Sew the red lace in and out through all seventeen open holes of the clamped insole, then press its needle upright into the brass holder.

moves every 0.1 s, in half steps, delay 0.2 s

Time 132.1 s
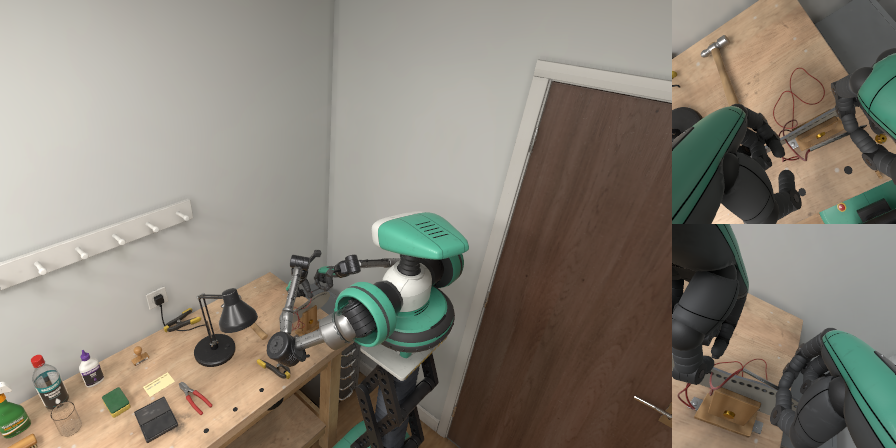C531 R489785595476597495433487573000t518539606i520551608m507546563r490543556l478542551e587767623 L477786580542589483565458436006t518468606i518437608m506457574r490460566l479461560e464765494

hold
R500500500
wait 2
L503498503
L507498506499502502500
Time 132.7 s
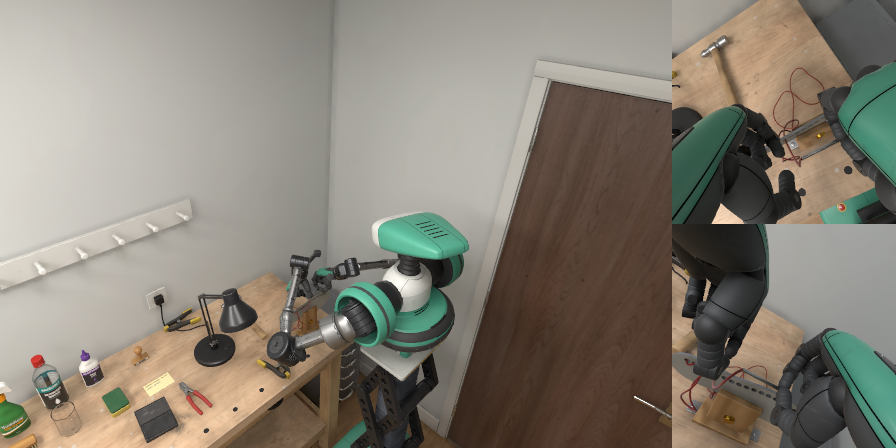C531 R488785594475597499430483569000t518539606i520551608m507546563r490543556l478542551e586767623 L477786581542589483565458436006t518468606i518437608m506457574r490460566l479461560e464765494

L515498514498502501500
L520498520
L521498520497500503500
L519498515
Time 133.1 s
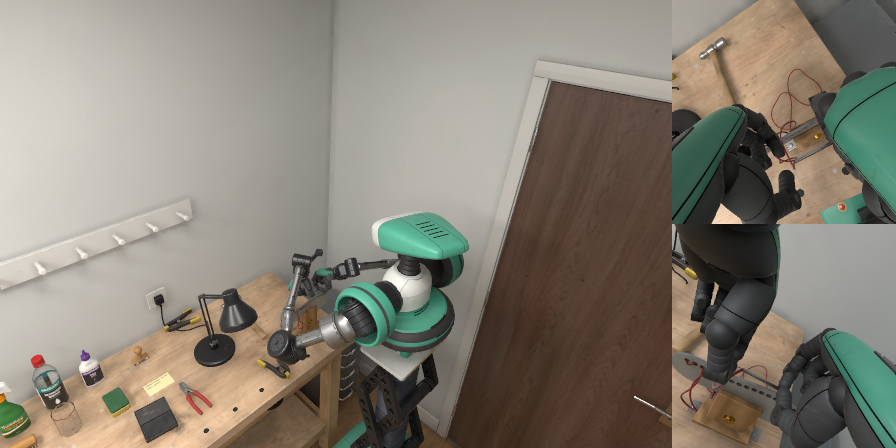C531 R488785594476597499430483570000t518539606i520551608m507546563r490543556l478542551e586767623 L479786583541589482564457436006t518468606i518437608m506457574r490460566l479461560e464765498

L513498512
L505498505e495490505
Le492488500
hold
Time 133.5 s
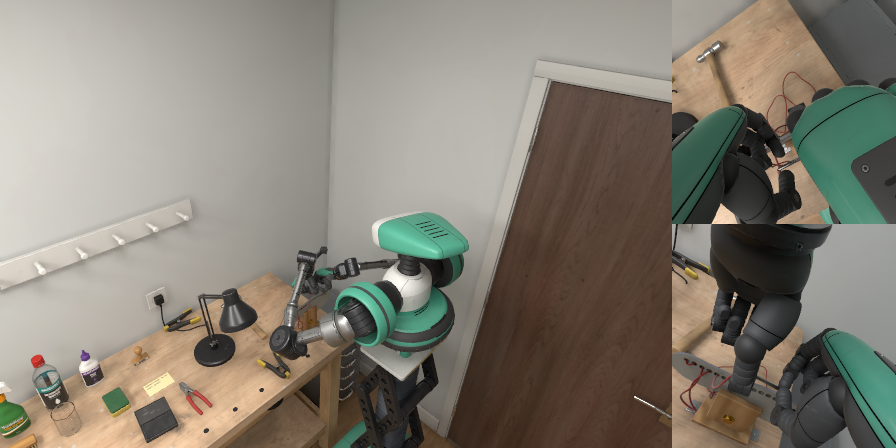C531 R488785594475597499430483570000t518539606i520551608m507546563r490543556l478542551e586767623 L482786586540590481565458437006t518468606i518437608m506457574r490460566l479461560e464764501

hold
hold
Lt500498500i500503500
Lt500495500i501505500
Li501505500
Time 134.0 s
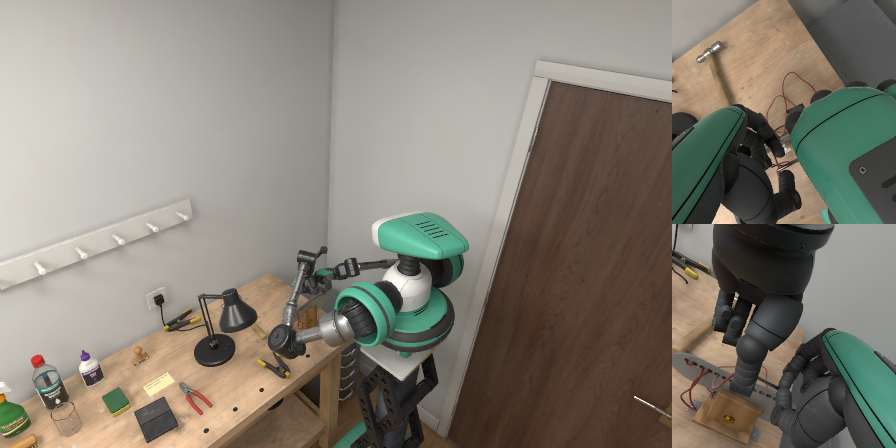C531 R488785594476597499430483570000t518539606i520551608m507546563r490543556l478542551e586767623 L482786586540590481565458437006t518468606i518437608m506457574r490460566l479461560e464763501

Li501505500
Li500505500
Lt500499500i500505500
Lt500498500i500505500
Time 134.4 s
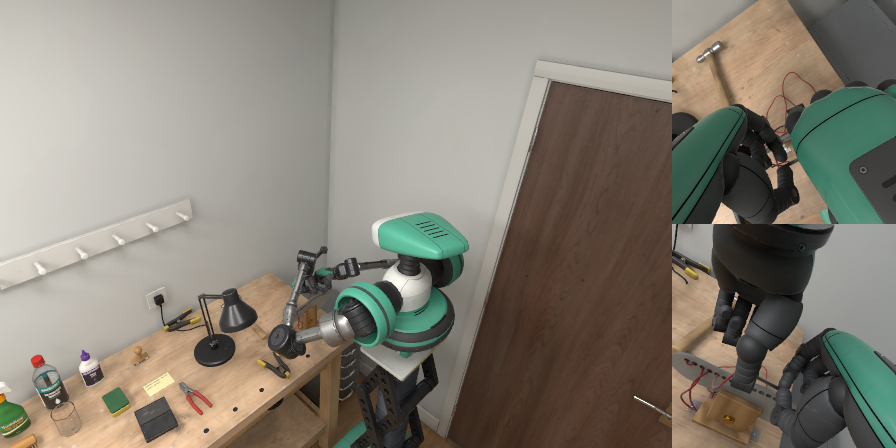C531 R488785594476597499430483570000t518539606i520551608m507546563r490543556l478542551e586767623 L482786585540590481565458437000t518463606i519444608m506457574r490460566l479461560e464763501

Lt500497500
Lt500496500i500501500
Lt500497498i501504497
Lm500500498r500500498l500500499
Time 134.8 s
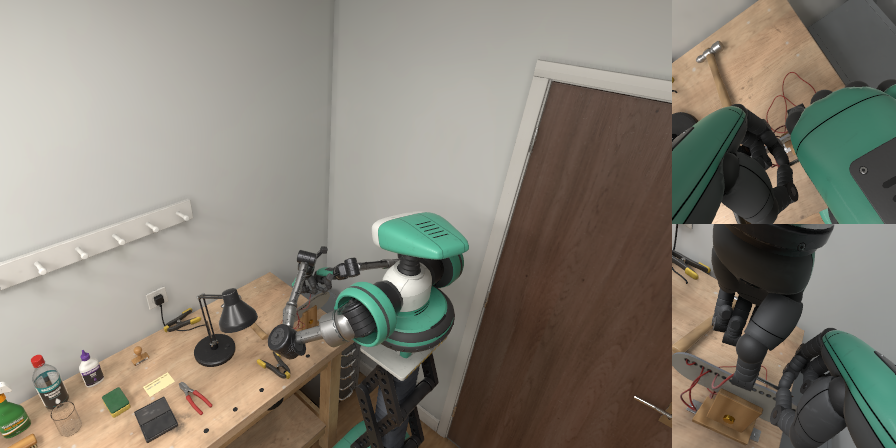C531 R488785594476597499430483569000t518539606i520551608m507546563r490543556l478542551e586767623 L482786586540590481565458437000t518462607i519448609m506457574r490460566l479461560e464763501

Lt500496497i501506496l500500498
Li501505498m500500498r500500498
Rt502512494i503488491 Li501506497m500500498r500499498l501500498
Rt501504498i501495497 Lt501495498m500500498r500499498
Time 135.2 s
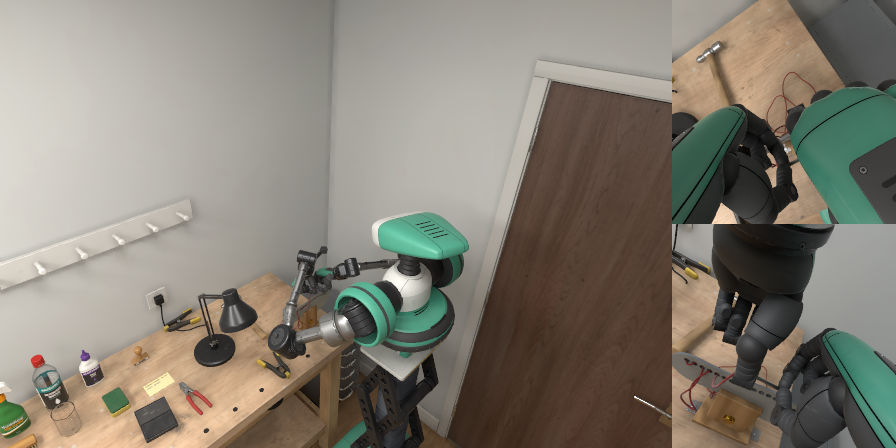C531 R488785594476597499430483570000t518539606i520551608m507546563r490543556l478542551e586767623 L482786585540590481565458437000t518461606i519448608m506457572r490460564l478461558e464763501

Rt500499500i500501500
Rt500499500 Lt501493497i502507496m500500498r500500499l500499499
Rt500498500i500502500
Rt500497500i500503500 Lt501492496i501508495r500500498l500500499
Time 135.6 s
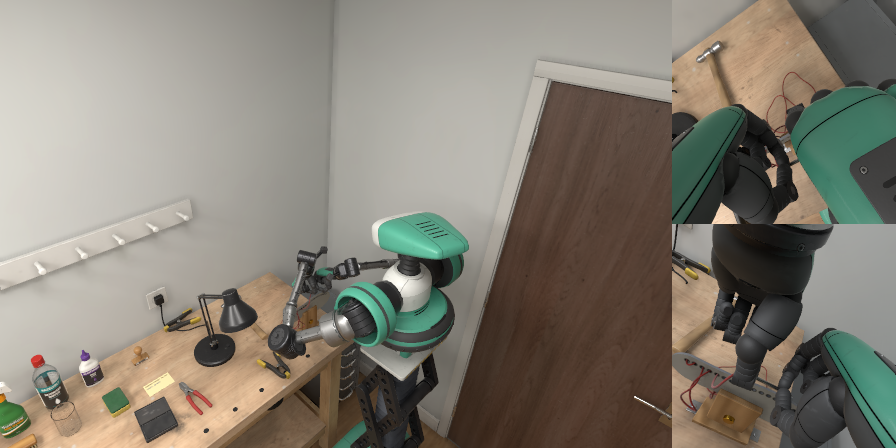C531 R488785594475597499430483570000t518538606i519551608m507546563r490543556l478542551e586767623 L482786585540590481565458437000t518461606i519448608m507456570r490459562l479461557e464763501

Rt500494501i499508500m500499502r500499501l500499501 Lt500492495i498510492m500500499l500500499
Rt500491501i498511500m500498506r500499502 Lt500491495m500500499r500499498
Rt500495500i499507500m500498507r500498506l501498505 Lt502490494i498509493m500500498l500500499
Rt500500499m499499507r500499504l501499504
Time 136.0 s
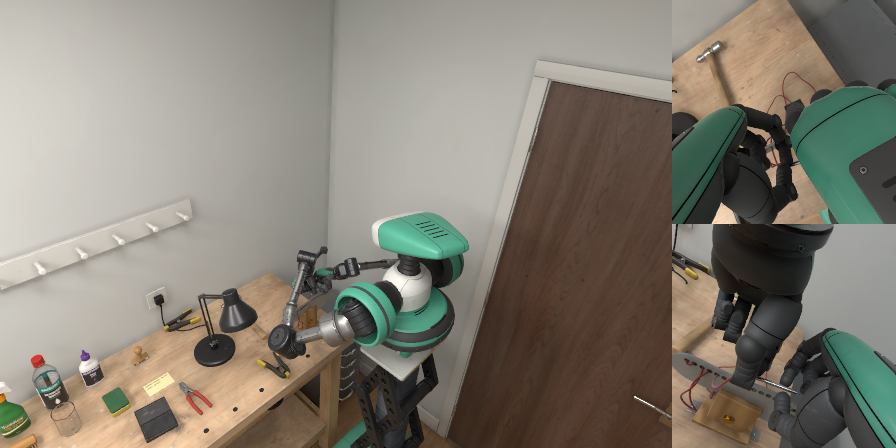C531 R488785594475597499430483570006t517531607i518560608m507544565r490542557l478541551e586767623 L482786585540590481565458437000t516461607i521449608m507456568r490459560l478460555e464763501

Rm499500505l501498504 Lt504489493i502511492l500500499
Rt500502500m500500504r500498503l500499504
R502498501r500498503l500500504 Lt504487493i503512492m500499499r500500499l501499499
R509496506r500499503e508490510 Lt504487492i503513491
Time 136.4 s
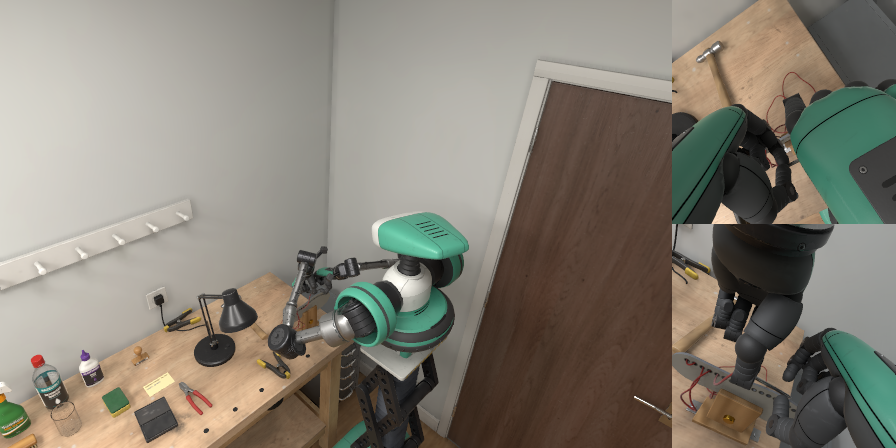C531 R488785594476597499430483570007t517531606i518563608m506543573r490540562l479539557e586767623 L482786585540590481565458437000t517461606i519448609m507456567r490458560l478460554e464763501

R517494515501498498500 L500496500
R524490525501496498500r500501501 L500484500503500497500t504486491i503514490m500500499r500499499l500500499
R526488534500492500500r500501501 L502468501506500491500
R518490540500484500500r500501501 L502448499512500485500t504484490i503515489m500500499r499499498e485480488
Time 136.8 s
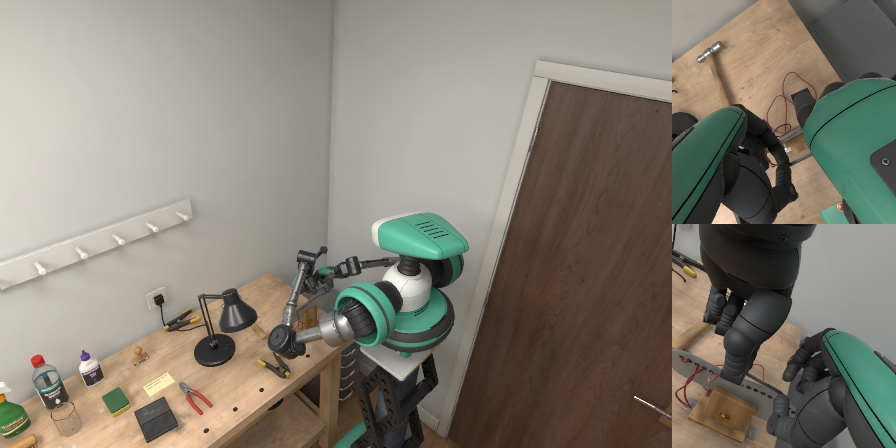C531 R490784596476597499429483569006t517532607i518563608m507543574r490539565l478539559e587765625 L482785585540590481565458437000t517461606i519448609m507455566r490458559l479459553e464764501

R507494541499476498500 L506428500518498480500e479472484
R493498540498470493500 L508410500521498475500i503516488m500500499l500499499e485478488
R483504539496466491500 L510400501524500473500t504483489m500500498r500500499
R474508536497464489500 L512396501524500473500
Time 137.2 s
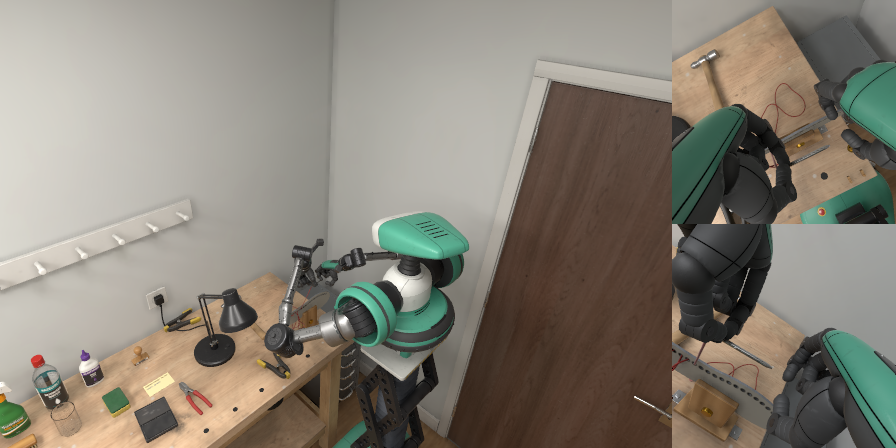C531 R493783604478597496421484559006t517532607i518563608m507543574r490540566l478539560e597761629 L483773586550586490561457433000t517461606i519448609m507456565r490457557l478459552e461760499

R470512533495464488500 L514396502524502473500
R469514531493464486500 L516394500523502475500
R469516529492464485500 L515394498523502475500
R467516524491464487500 L511394497525500478500
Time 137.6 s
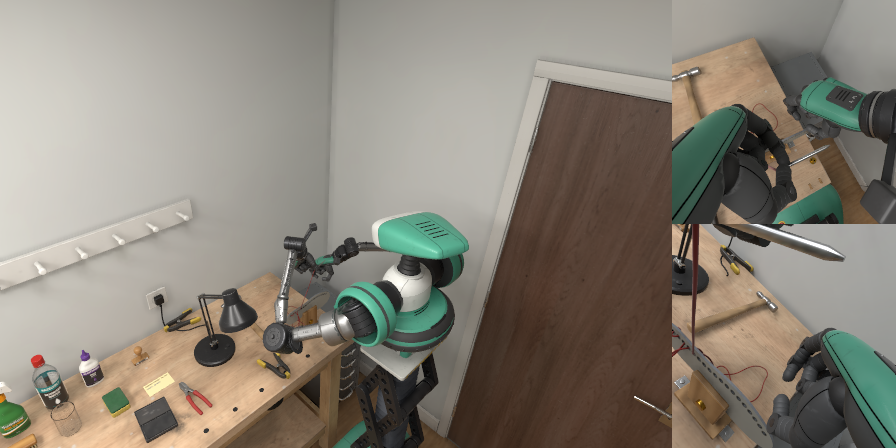C531 R488785611489599489407494537006t517532607i518563608m507543574r490540566l478539560e597756632 L486751587565576504552459425000t517461606i519448609m507456563r490457557l478458552e460758499

R466518518492464490500 L507394498525500478500
R464520509494464492500 L505392497525500478500
R465520501493464496500 L502392494525498478500
R464520494494464500500 L500392494526498480500
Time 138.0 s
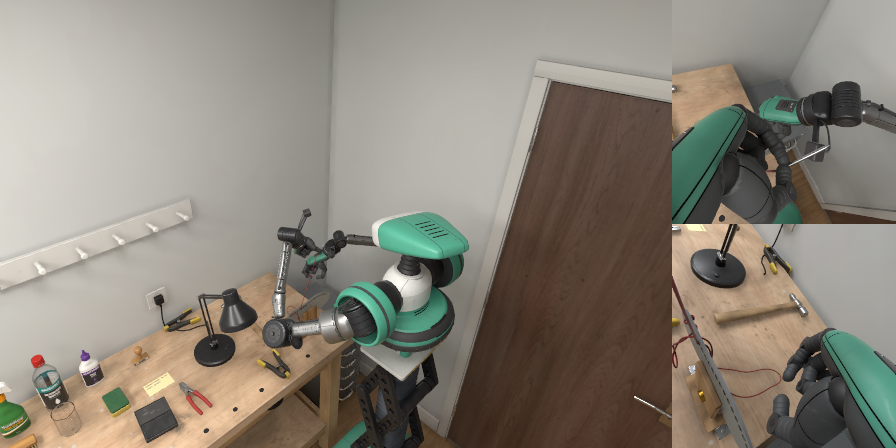C531 R481789615503598481401505509006t517532607i518563608m507543574r490540566l478539560e587753632 L489726587577561517545466418000t517461606i519448609m507456563r490457556l478458552e459754504

R463520490495464505500 L498392493526498480500
R464520486498462508500 L498390491526498480500
R464520486499462510500 L497392489526498480500
R465520484499462512500 L495394488524498480500
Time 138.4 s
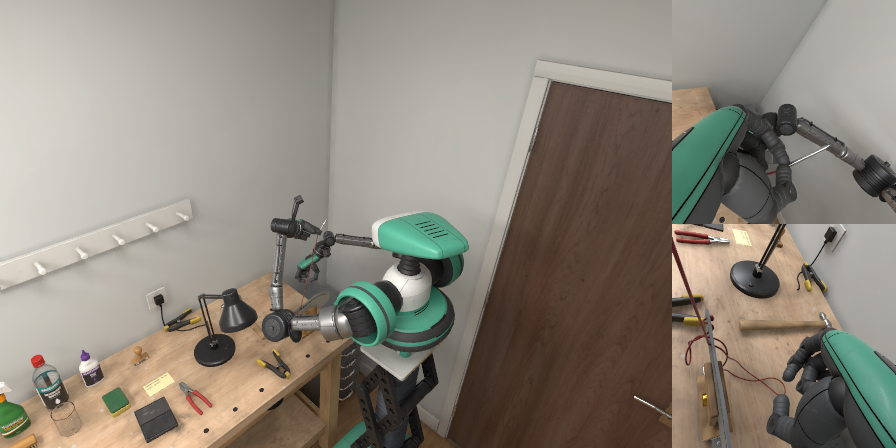C531 R474793613507597478401504486006t517532607i518563608m507543574r490540566l478539560e579754630 L489705586584547527543474414000t517461606i519448609m507456563r490457556l478458552e458751508

R465522484499464512500 L493394486524498480500
R465522484501464513500 L490394485526498480500
R464520486501464511500 L486394484526498482500
R466518487502466509500 L482394483526496482500e500466525
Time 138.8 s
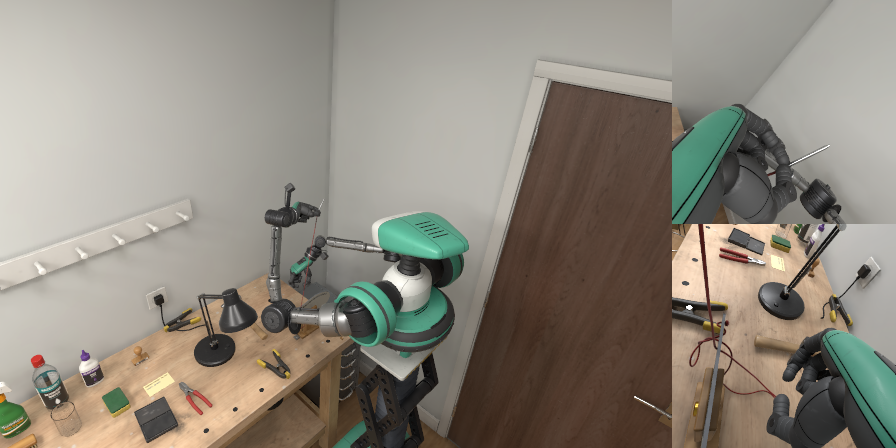C531 R466798610505598479409496460006t517532607i518563608m507543574r490540566l478539560e570756625 L488682584589530536541484410000t517461606i519448609m507456563r490457556l478458552e457745512

R470516488502470507500 L479396480526494482500e500464523
R478512490501476504500 L479398478525494484500
R485506494501484502500 L480396476525496484500t505483489i503517487m500499500l500500499
R493502496502492501500 L481396472525496484500
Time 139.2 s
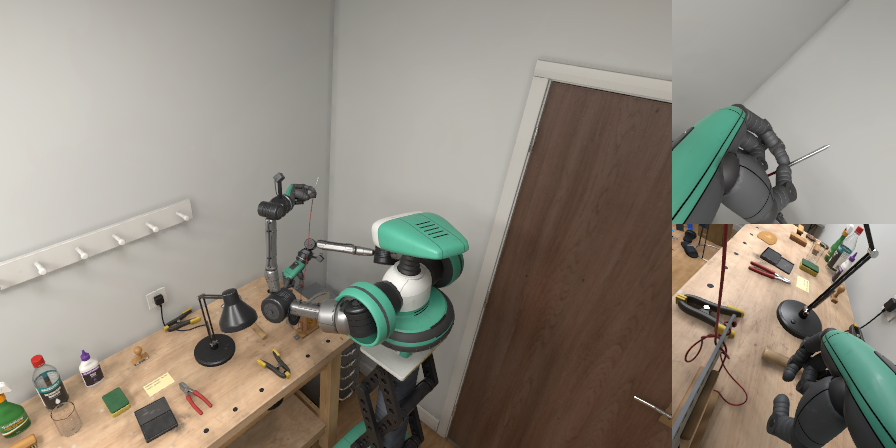C531 R460802608504598481421492440006t517532607i518563608m507543574r490540566l478539560e558754618 L484660580590512542543495410000t517461606i519448609m507456563r490457556l478458552e457738517

R499502498500496500500 L481396470525496484500
R500500500 L484398469525496486500
L484398467525496484500
L485400463525498484500
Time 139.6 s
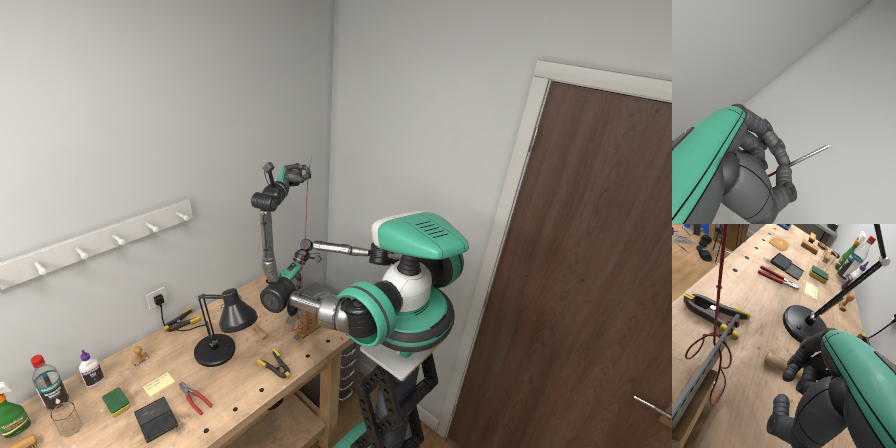C531 R458802607505598481425491435006t517532607i518563608m507543574r490540566l478539560e553752615 L479638575589494545545506411000t517461606i520449609m507455563r490457556l478458551e457728519

L486400461525498484500
L488400459525498484500
L488400459525500484500
L491402458526500482500
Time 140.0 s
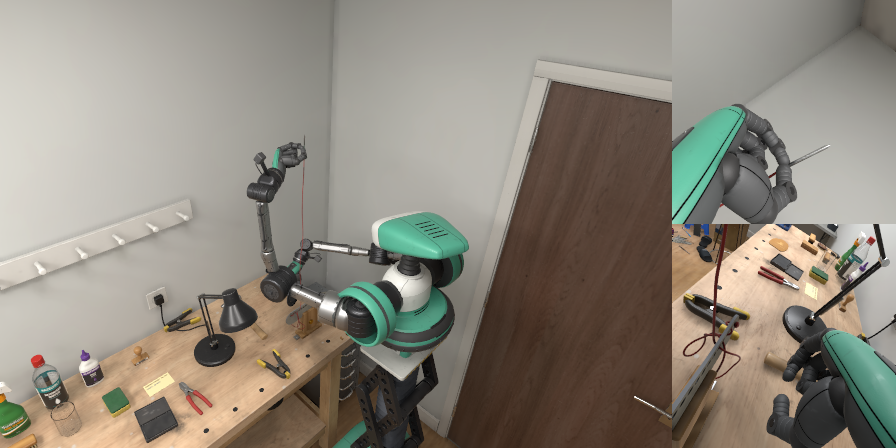C531 R458802607505598481425491435006t517532607i518563608m507543574r490540566l478539560e553752615 L476616567587477544548517414000t517461606i520449609m507455563r490457556l478458551e457718521

L492404454526500482500
L495404451525500484500
L496404447523498483500
L499406444523498483500
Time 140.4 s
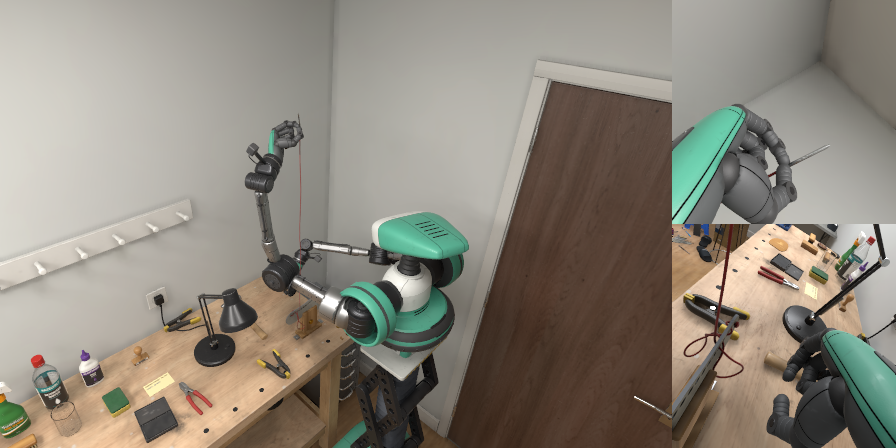C531 R458802607505598481425491435006t517532607i518563608m507543574r490540566l478539560e553752615 L474593556583459537550527418000t517461606i520449609m507455563r490457556l478458551e460705522

L502410440523498485500
L508414438522498487500
L515420438522498489500
L519426437521498491500
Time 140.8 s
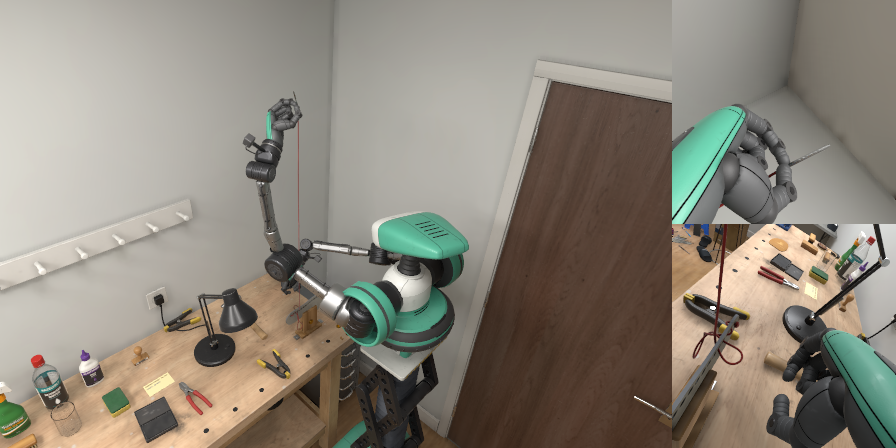C531 R458802607505598481425491435006t517532607i518563608m507543574r490540566l478539560e553752615 L474573544578445530554535423000t517461606i520449609m507455563r490457556l478458551e463693519

L521434437521498493500
L523440440519498493500
L524446442516500494500
L526448443516500494500
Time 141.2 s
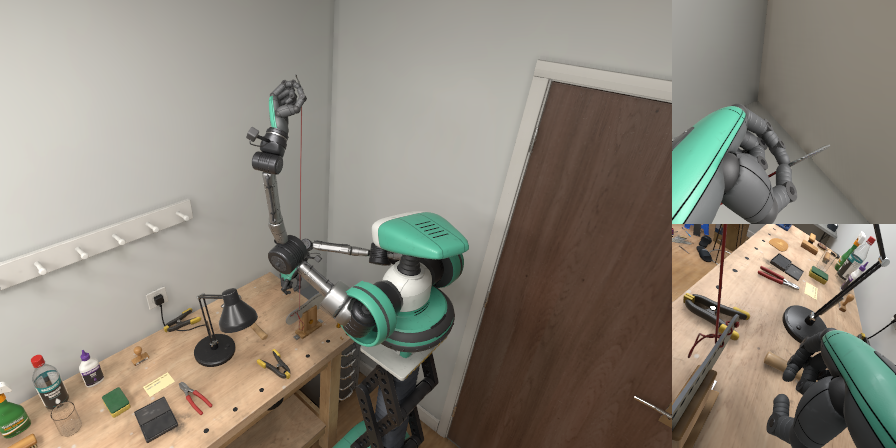C531 R458802607505598481425491435006t517532607i518563608m507543574r490540566l478539560e553752615 L478559531575438523557543430000t517461606i520449609m507455563r490457556l478458551e466684517

L526450443516502494500
L528454443516502496500
L528456441514502495500t506482489i504516487
L528458441514502495500
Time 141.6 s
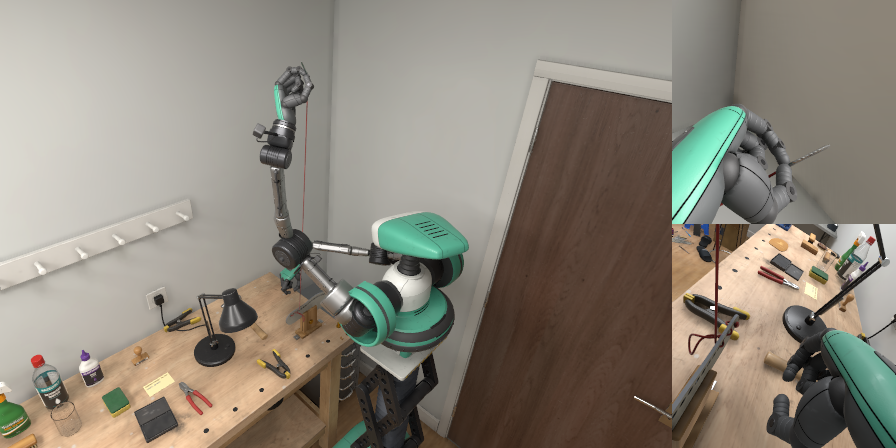C531 R458802607505598481425491435006t517532607i518563608m507543574r490540566l478539560e553752615 L482550520573434516558548434000t517461606i520449609m507455563r490457556l478458551e469678514

L531458440514502495500
L533460440516502496500
L535462441516502496500
L532464442514502495500
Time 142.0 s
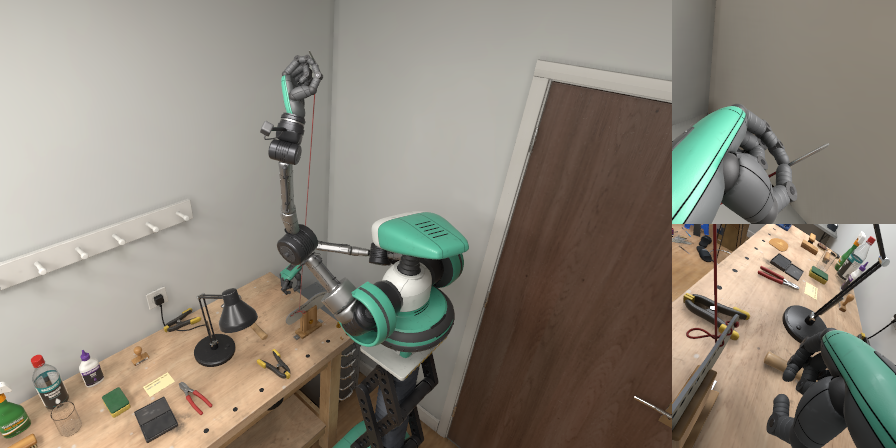C531 R458802607505598481425491435006t517532607i518563608m507543574r490540566l478539560e553752615 L489540506571430507558554439000t517461607i519449609m507455563r490457556l478458551e475670509

L534464445514502495500
L531466446514502495500
L530470452511502497500
L526476459509502496500
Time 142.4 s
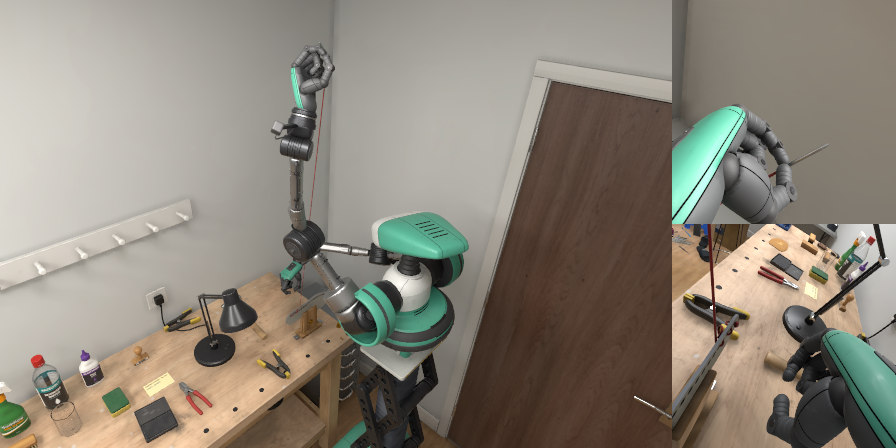C531 R458802607505598481425491435006t517532607i518563608m507543574r490540566l478539560e553752615 L494534496570428500559557443000t517461606i519449609m507455563r490457556l478458551e479665506

L522480466509502498500
L517486476507502498500
L510490484
hold
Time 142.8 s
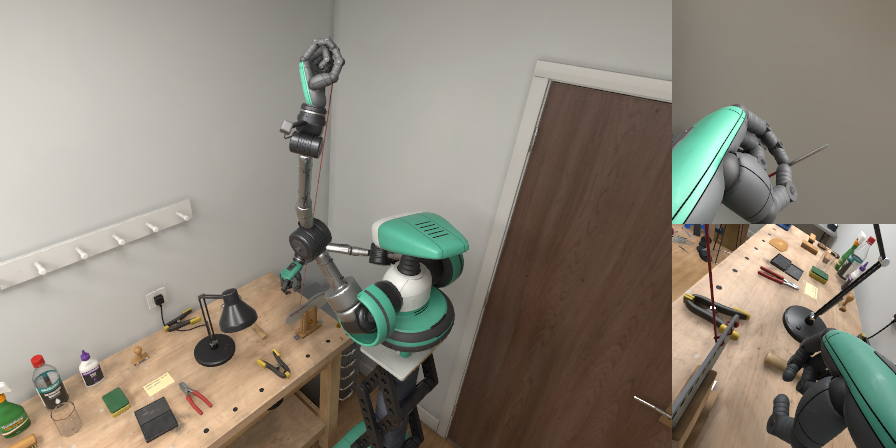C531 R458802607505598481425491435006t517532607i518563608m507543574r490540566l478539560e553752615 L499529488568427493559560446000t517461606i519449609m507455563r490457556l478458551e484660502

hold
hold
L500500500
hold
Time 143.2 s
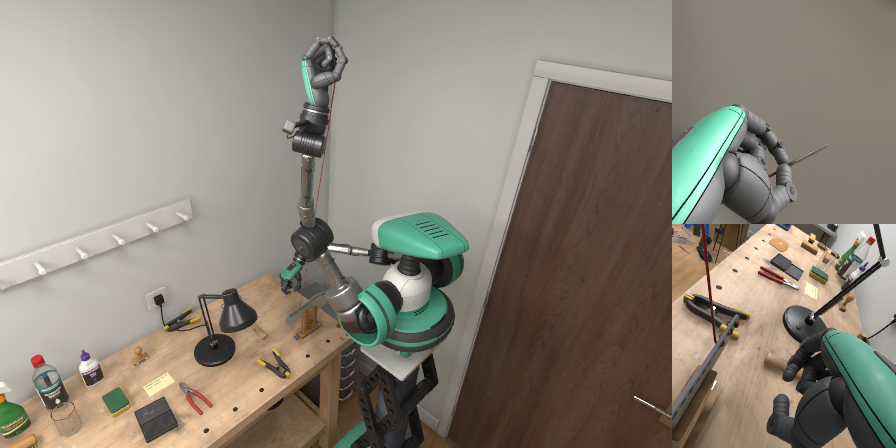C531 R458802607505598481425491435006t517532607i518563608m507543574r490540566l478539560e553752615 L500528487568427493559560446000t517461607i519449609m507455563r490457556l478458551e485660502

hold
hold
hold
hold
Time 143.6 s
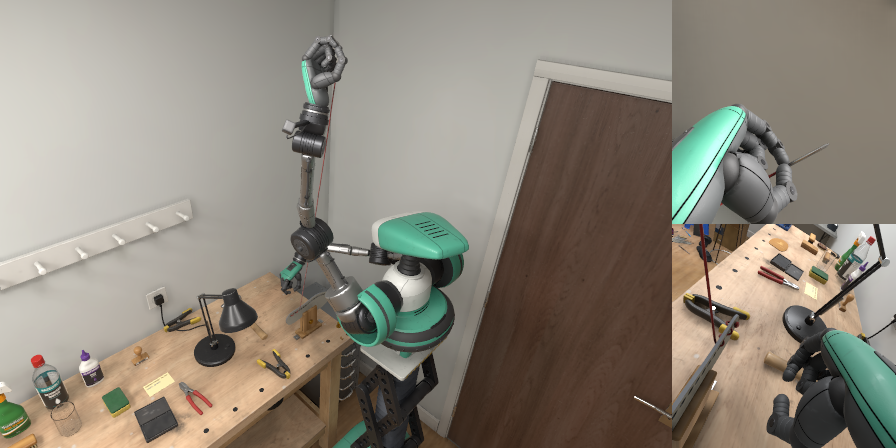C531 R458802607505598481425491435006t517532607i518563608m507543574r490540566l478539560e553752615 L500529487568427493559560446000t517461607i519449609m507455563r490457556l478458551e485660502

hold
hold
hold
hold
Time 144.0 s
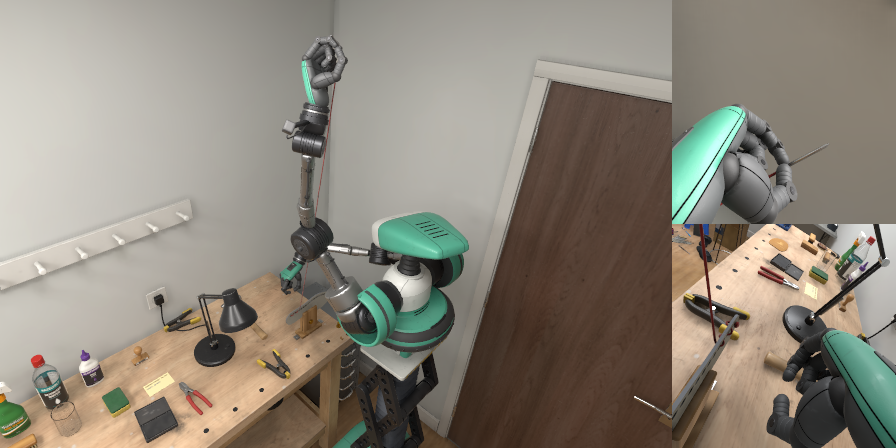C531 R458802607505598481425491435006t517532607i518563608m507543574r490540566l478539560e553752615 L500529487568427493559560446000t517461607i519449609m507455563r490457556l478458551e485660502

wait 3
L496504507
L488510520496498501500
L476522541491498504500
L466534557486498505500
L455546575482498505500
L452552584480498505500
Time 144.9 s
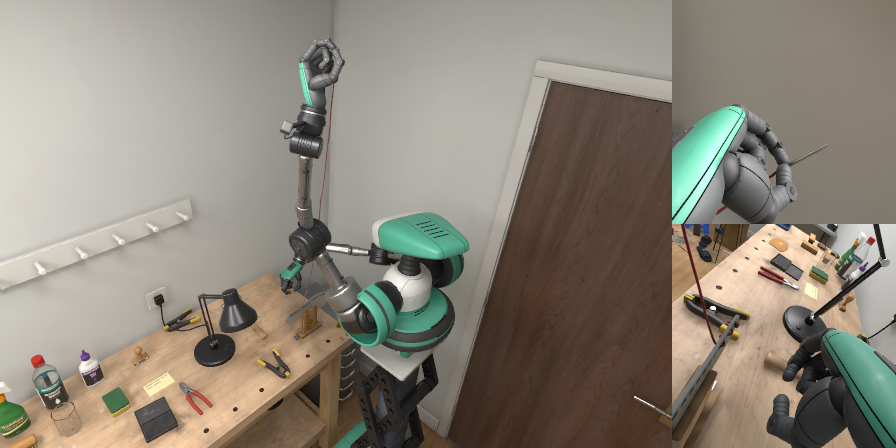C531 R458802607505598481425491435006t517532607i518563608m507543574r490540566l478539560e553752615 L497532492569428497559558444000t517461607i519449609m507455563r490457556l478458551e481664506

L454554587478496506500
L456556585478496506500
L459560582479496507500
L461562583479498507500
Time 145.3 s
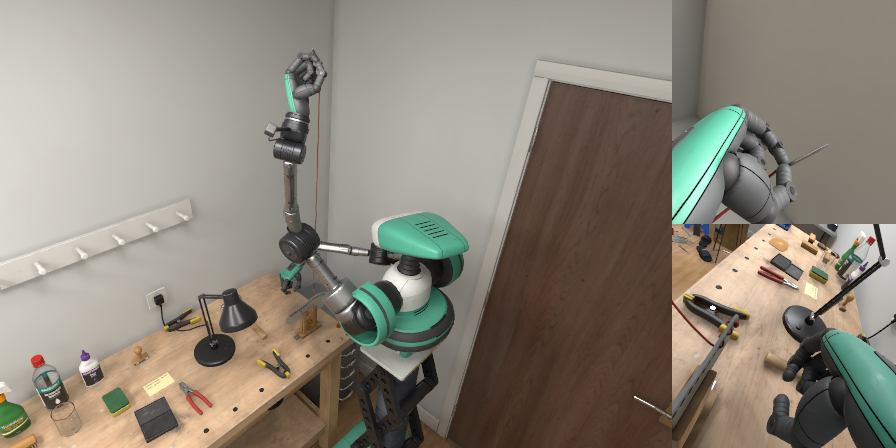C531 R458802607505598481425491435006t517532607i518563608m507543574r490540566l478539560e553752615 L487543510571430509559552437000t517461607i519449609m507455563r490457556l478458551e473673512

L463566581478498506500
L465570582477500508500
L470574579477500508500
L473576576479502509500
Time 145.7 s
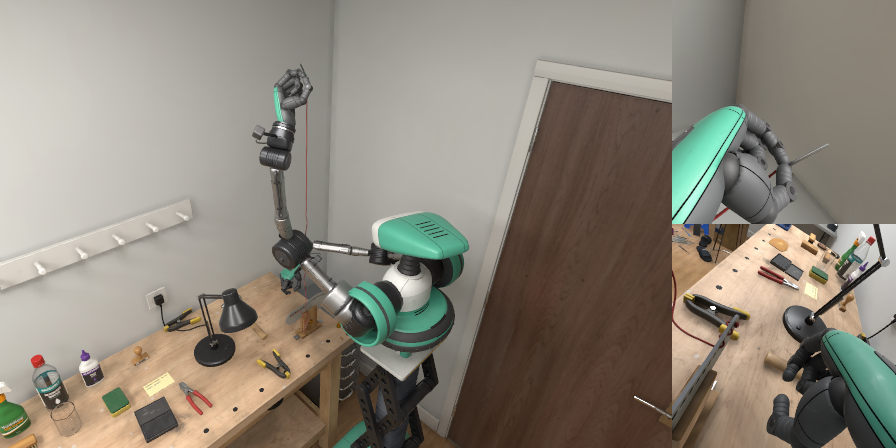C531 R458802607505598481425491435006t517532607i518563608m507543574r490540566l478539560e553752615 L480555526573435519558545432000t517461607i519449609m507455563r490457556l478458551e468681516

L479580571479502509500
L486584569479502509500
L492588566480502511500
L498592562482502514500
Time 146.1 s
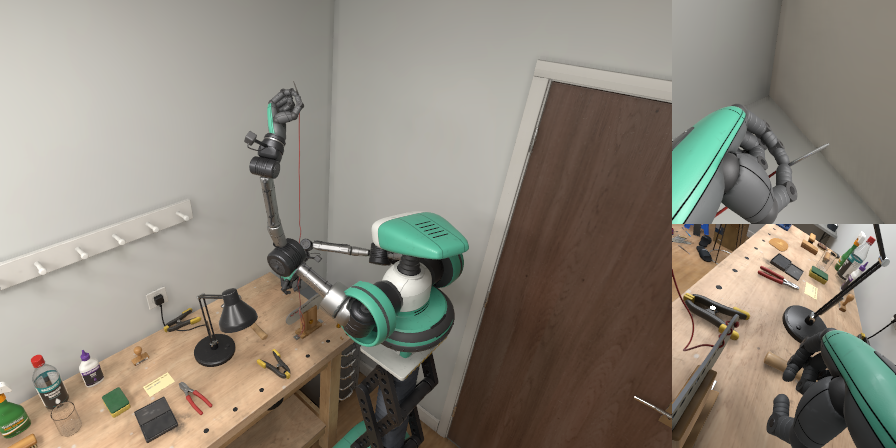C531 R458802607505598481425491435006t517532607i518563608m507543574r490540566l478539560e553752615 L474571542577442528555537425000t517461607i519449609m507455563r490457556l478458551e464692521

L503596557482502514500e485568508
L508596554482502514500e486564505
L510598548482502514500
L511600544480502511500
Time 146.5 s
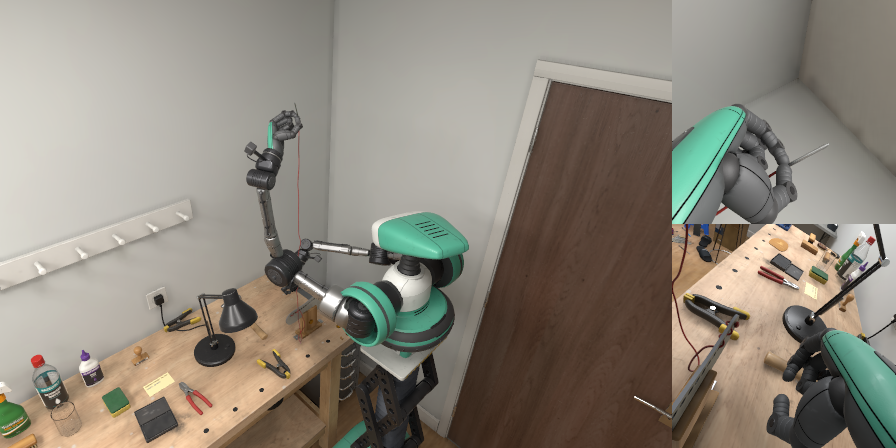C531 R458802607505598481425491435006t517532607i518563608m507543574r490540566l478539560e553752615 L474593557582454535551529419000t517461607i519449609m507455563r490457556l478458551e460710524

L513604543478502504500
L516604542477500500500t507482489
L516604540476500498500
L517604538475502493500
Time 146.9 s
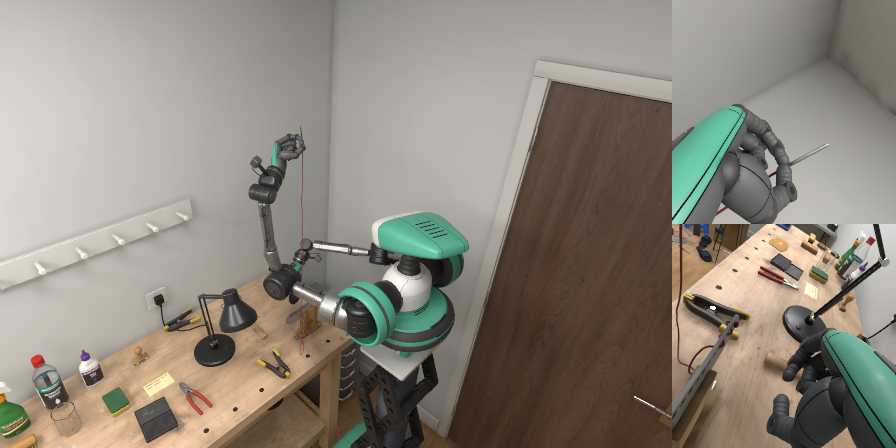C531 R458802607505598481425491435006t517532607i518563608m507543574r490540566l478539560e553752615 L476615566584463539548520415000t517461607i519449609m507455563r490457556l478458551e459725524

L517606536473502491500
L518606534473502493500
L519606530473502493500
L521606529471502492500
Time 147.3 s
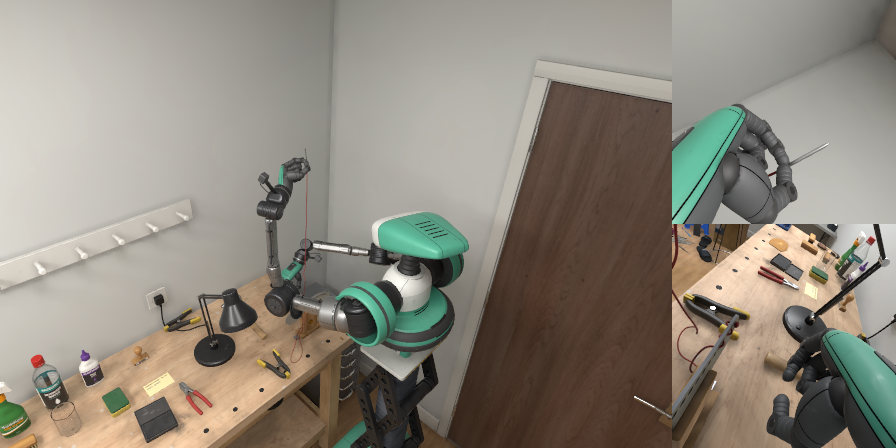C531 R458802607505598481425491435006t517532607i518563608m507543574r490540566l478539560e553752615 L479635573583466545549504413000t517461607i519449609m507455563r490457556l478458551e459737522

L524608525471502492500
L525608521471502494500
L524608519468502495500e516554471
L524608517466502495500
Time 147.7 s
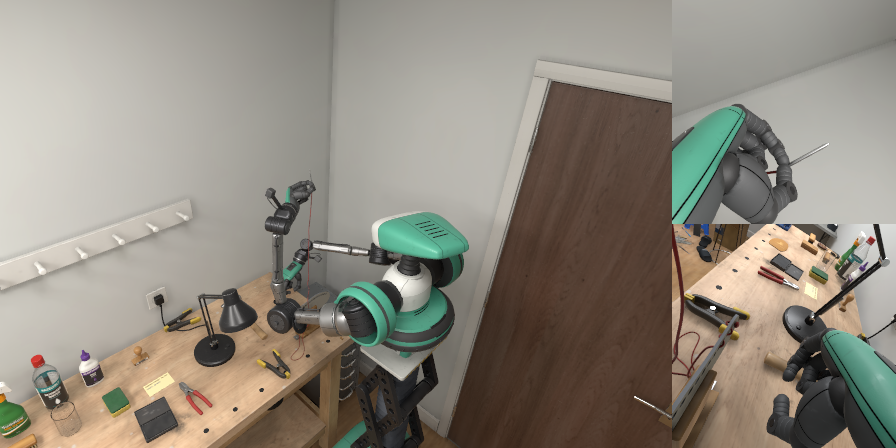C531 R458802607505598481425491435006t517532607i518563608m507543574r490540566l478539560e553752615 L484660580581471551547481414000t517461607i519449609m507455563r490457556l478458551e463755514

L521608514466502495500
L516608510466500495500
L510610503466500495500
L503610495464500496500
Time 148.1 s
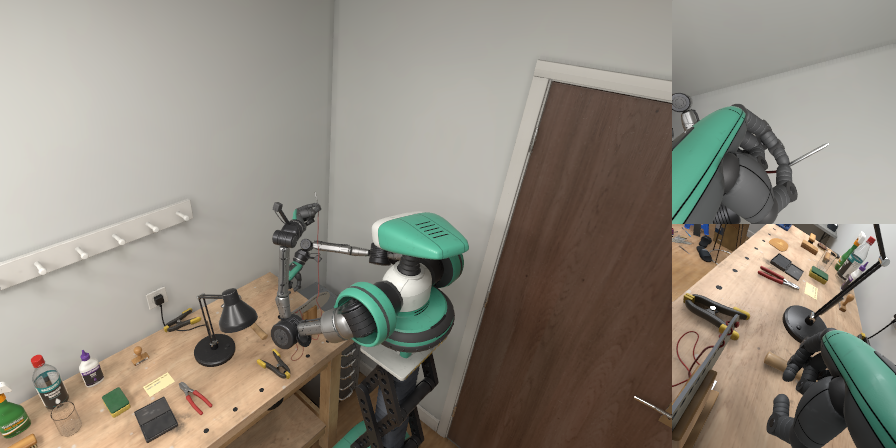C531 R458802607505598481425491435006t517532607i518563608m507543574r490540566l478539560e553752615 L489683584580480556545460420000t517461607i519449609m507455563r490457556l478458551e466765507

L500608485462502496500
L499608479462500496500
L498608477461500498500e517526446
L498608477461500498500
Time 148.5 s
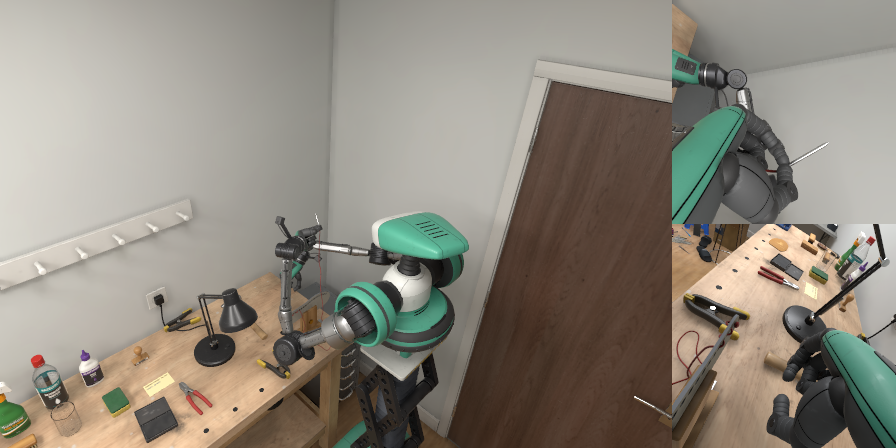C531 R458802607505598481425491435006t517532607i518563608m507543574r490540566l478539560e553752615 L489706582580491560543439434000t518461607i519449609m507455563r490457556l478458551e469771495

L498608477459500497500
L498610477459498497500
L498608477459498497500
L498608477462498496500
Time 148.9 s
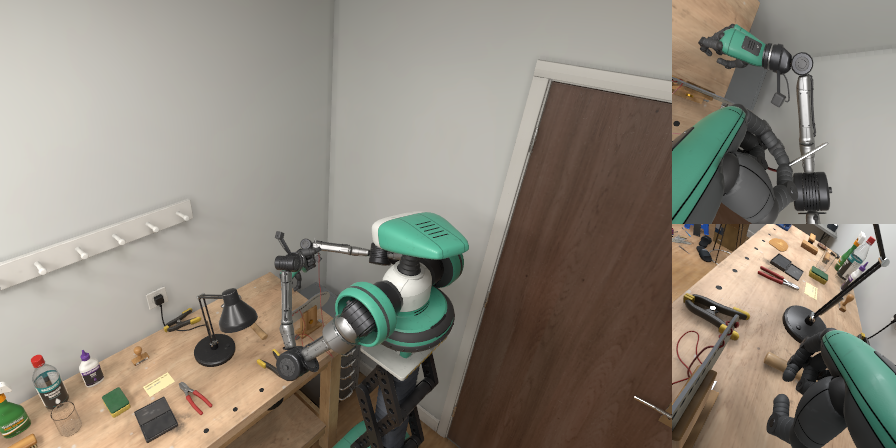C531 R458802607505598481425491435006t517532607i518563608m507543574r490540566l478539560e553752615 L489727578579504561542424451000t518461607i519449609m507455563r490457556l478458551e472774487

R501502496 L498608479462496496500
R505504491502498501500 L498610483464490496500e521510460
R509510482502496501500 L501612488466482495500
R512514472500494500500 L506612493471476494500
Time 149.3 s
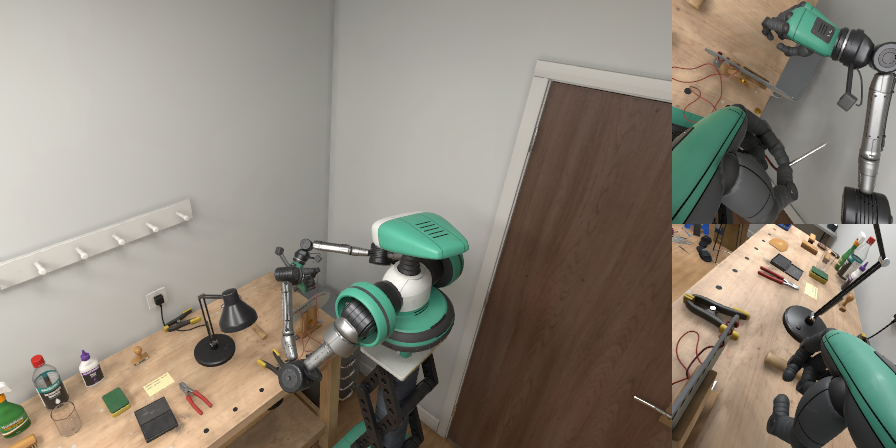C531 R458802607505598481425491435006t517532607i518563608m507543574r490540566l478539560e553752615 L488750573579518559540412474000t518461607i519449609m507455563r490457556l478458551e475776476

R517520461498494499500 L507612496473472493500
R518522455500492500500 L507612498475468491500
R521522454500492500500 L504612499477468492500
R519518460500494500500e519516505 L504610501479468494500
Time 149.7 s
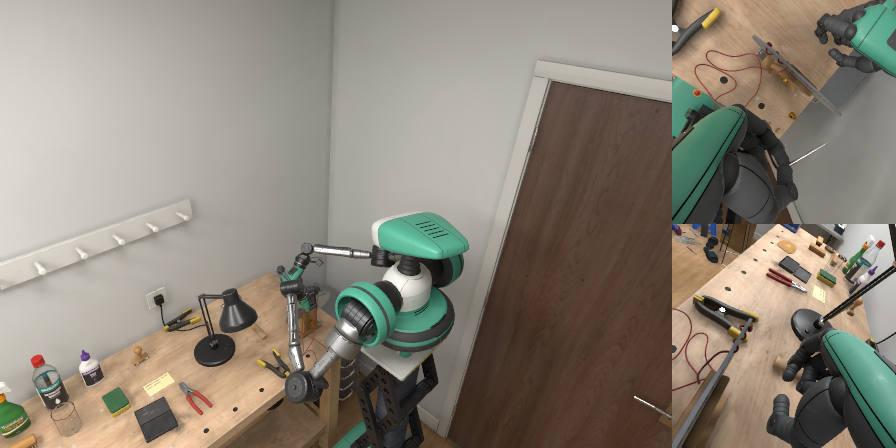C531 R460805601505598482427491432006t517532607i518563608m507543574r490540566l478539560e555756615 L489774571570528566537407500000t518461607i519449609m507455563r490457556l478458551e482779468

R519512468 L503598503483472495500
R517506476500498500500 L500584506487478494500
R512502487 L496564507493486496500
R506500493 L494548507496494499500
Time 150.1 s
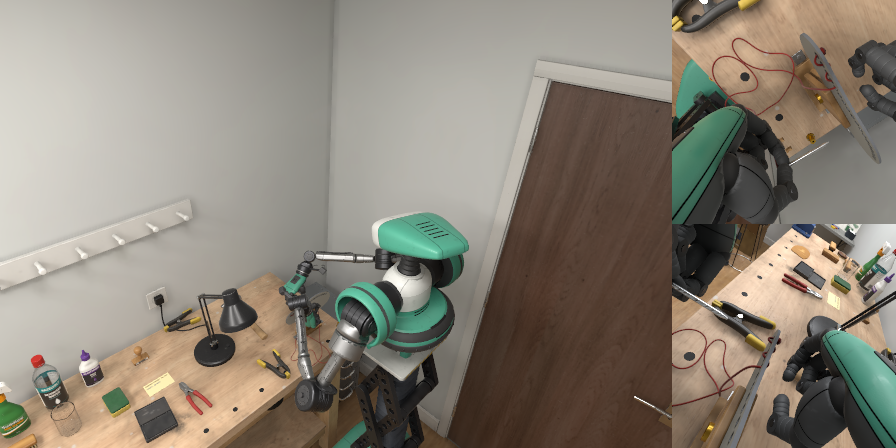C531 R465809592506598482430492429006t517532607i518563608m507543574r490540566l478539560e560760616 L489799572555535576529407523000t518461607i519449609m507455563r490457556l478458551e491783463

L495530505
L495518505
R500500500
hold
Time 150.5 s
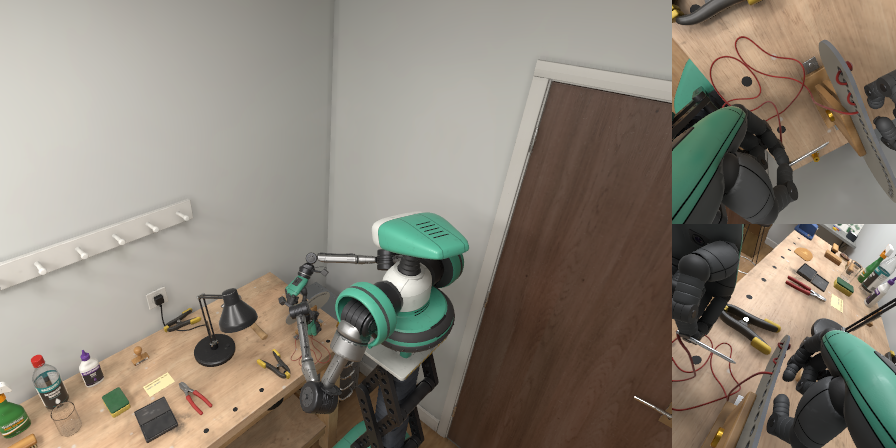C531 R466809591506598482430491429006t517532607i518563608m507543574r490540566l478539560e561761616 L488808574552537577527407526000t518461607i519449609m507455563r490457556l478458551e493784463

hold
hold
hold
hold
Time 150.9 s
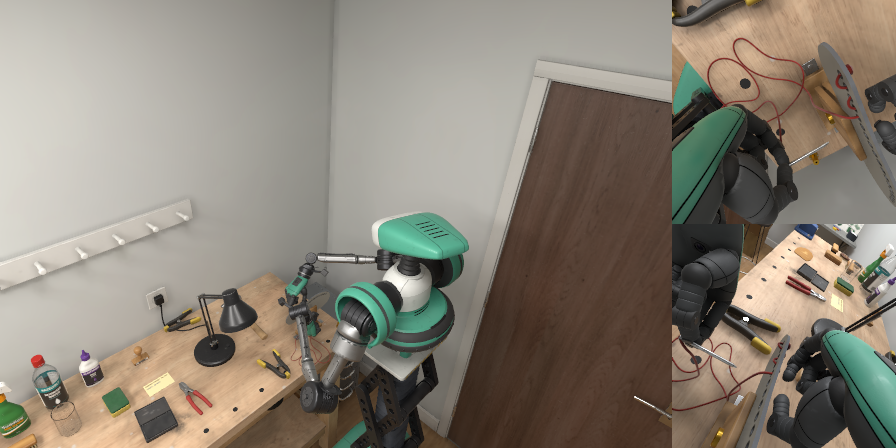C531 R466809591506598482430491429006t517532607i518563608m507543574r490540566l478539560e561761616 L488809574552537577527407526000t518461607i519449609m507455563r490457556l478458551e493784463

L498500501
L494500507
R500500500498500499500 L488500513501500502500
L483498518503502505500
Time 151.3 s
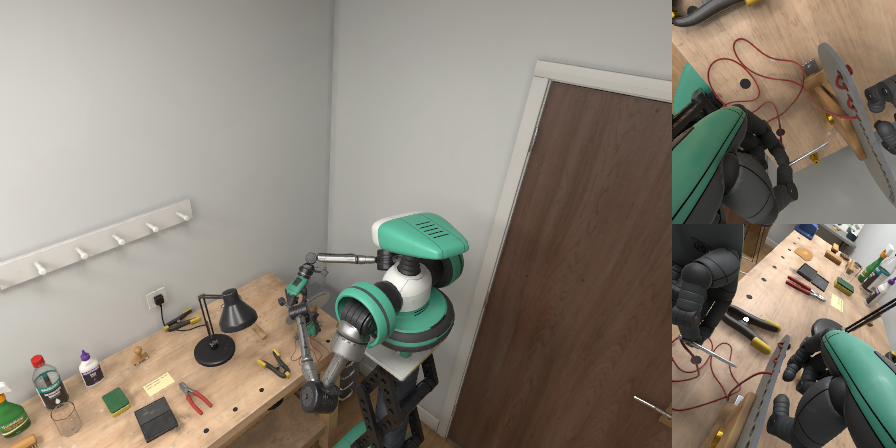C531 R466809591506598482430491429006t517532607i518563608m507543574r490540566l478539560e561761616 L487809574552537577527407526000t518461607i519449609m507455563r490457556l478458551e493784463

L478498519505502505500
L478500519
L483500516
L486500515502500501500
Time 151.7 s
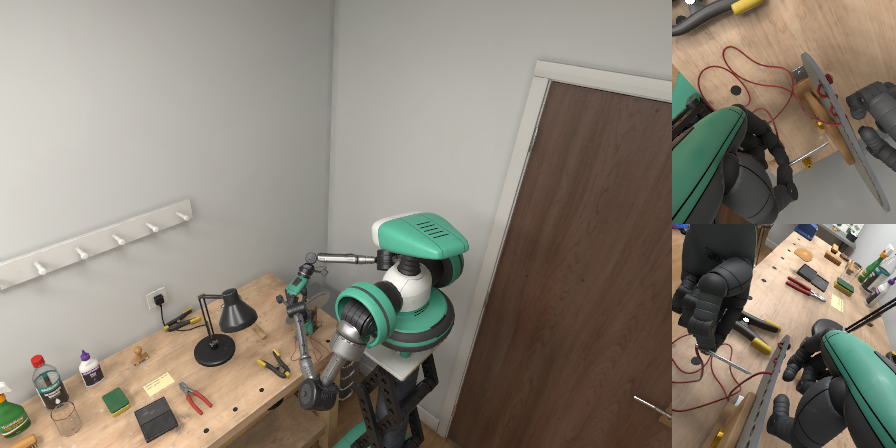C531 R466810591506598481430491429006t517532607i518563608m507543574r490540566l478539560e561761616 L483809578552537577530407524000t518461607i519449609m507455563r490457556l478458551e491784467

L488500513
L486500515
L483498518
L480500520
